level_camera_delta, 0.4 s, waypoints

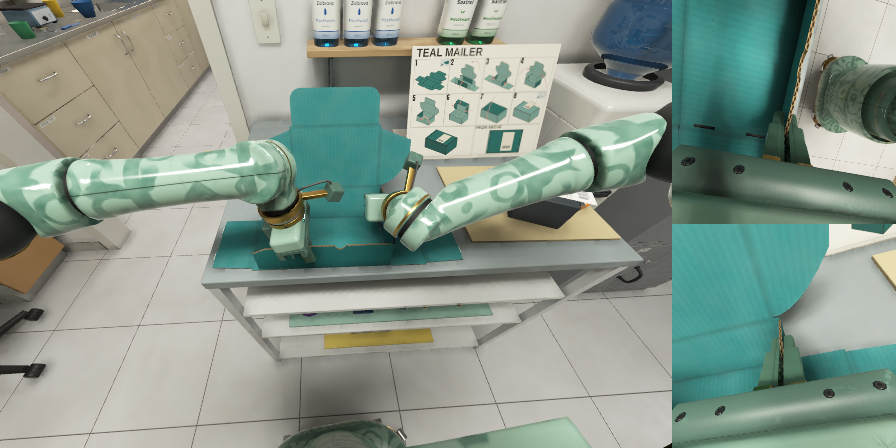R 108 384 397, -4 59 81, 100 0 4, 2. L -53 403 260, 22 98 0, 4 -1 -100, 3. Base. Head -8 50. Camera 455, 0 77 64, 100 0 0

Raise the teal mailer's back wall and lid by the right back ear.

R499501496503499500498 L500504500500500500498 B500500500 E500500
